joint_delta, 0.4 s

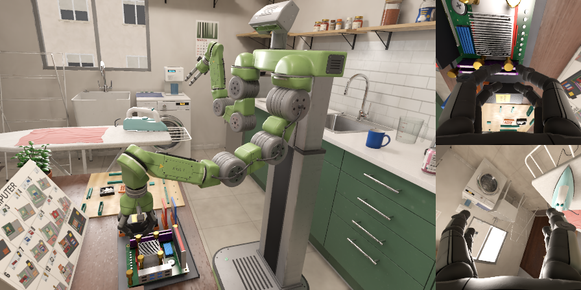R joints 72 -4 96 75 114 155 -5, 222 -631 1231, 24 -75 -62, 74 56 -39, 126, tips 18 -74 147, 18 74 147, -18 74 147, -18 -74 147. L joints 13 23 38 51 68 -145 -126, 605 270 846, 4 -17 -98, 100 9 2, 23, tips 18 19 147, 18 -20 146, -18 -19 147, -18 19 146. Torso joints 636. Base. Camera 583 984 1381, -29 -90 -34, -96 29 4

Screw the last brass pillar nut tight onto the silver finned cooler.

R499500500500500500500500t500500500m500500500r500500500 L497469519512436572656499t501499500i500500500m500499499r500500500 B500500500
